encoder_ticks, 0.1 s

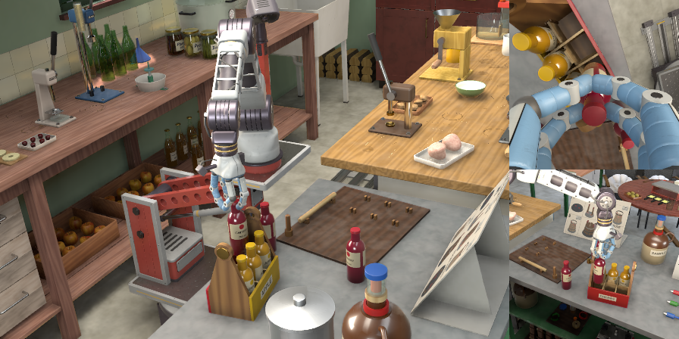R joints 64 31 80 -3 67 138, 560 -572 257, -2 -6 -100, -94 35 0, 0, tips 18 -6 141, 18 4 140, -18 16 147, -18 -17 147. Torso joints 385. Base. Camera 1475 -1805 1110, -50 75 -44, 85 52 -8
2775,2406,2953,2018,2805,3614,0,18,-6,141,18,4,140,-18,16,147,-18,-17,147,385,0,0,2048

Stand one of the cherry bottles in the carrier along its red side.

2774,2412,2975,2020,2779,3615,0,18,-1,139,18,-5,136,-18,-10,134,-18,8,134,385,0,0,2048
